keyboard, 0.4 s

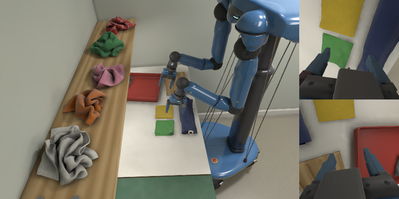R 32 988 1207, -33 93 -16, -94 -33 1, 70. L 79 995 957, -19 98 1, 98 19 -1, 90. Base. Camera 1855, -5 68 73, 100 8 0

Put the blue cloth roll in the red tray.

R> d62 f12 s50 k2 q1 l4 z9 L> d38 f12 s9 l2
